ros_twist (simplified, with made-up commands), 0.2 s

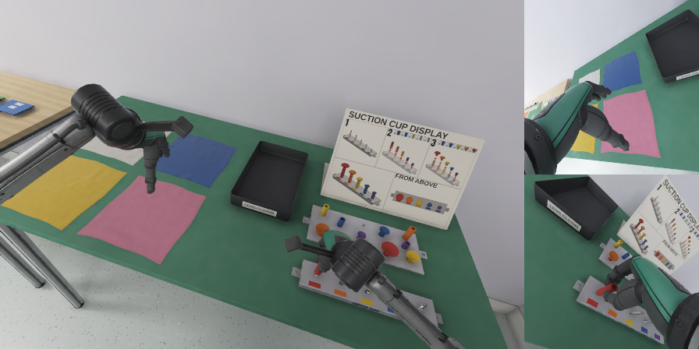R 486 -197 82, 2 -2 -100, 95 -32 3, 9, tips 16 33 124, 24 57 125, 7 58 126, -10 43 56, -22 42 51. L 623 192 228, 0 0 -100, -100 -1 0, 96, tips 15 12 123, 21 -106 124, 4 -106 125, -13 -107 122, -28 -104 102. Base. Camera 191 21 619, 74 -11 -67, -4 -99 11

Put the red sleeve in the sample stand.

right_twist: {linear: {x: 0.003, y: 0.000, z: -0.027}, angular: {x: 0.00, y: 0.00, z: 0.00}}
right_gripper: {position: 0.000}
right_thumb: {thumb_x: 0.000, thumb_y: 0.000, thumb_z: 0.000}
right_index: {index_x: 0.000, index_y: 0.000, index_z: 0.000}
right_middle: {middle_x: 0.000, middle_y: 0.000, middle_z: 0.000}
right_ring: {ring_x: 0.000, ring_y: 0.000, ring_z: 0.000}
right_little: {little_x: 0.000, little_y: 0.000, little_z: 0.000}
left_twist: {linear: {x: 0.000, y: 0.000, z: 0.000}, angular: {x: 0.00, y: 0.00, z: 0.00}}
left_gripper: {position: 0.096}
left_thumb: {thumb_x: 0.000, thumb_y: 0.000, thumb_z: 0.000}
left_index: {index_x: 0.000, index_y: 0.000, index_z: 0.000}
left_middle: {middle_x: 0.000, middle_y: 0.000, middle_z: 0.000}
left_ring: {ring_x: 0.000, ring_y: 0.000, ring_z: 0.000}
left_little: {little_x: 0.000, little_y: 0.000, little_z: 0.000}
cmd_vel: {linear: {x: 0.000, y: 0.000}, angular: {z: 0.00}}
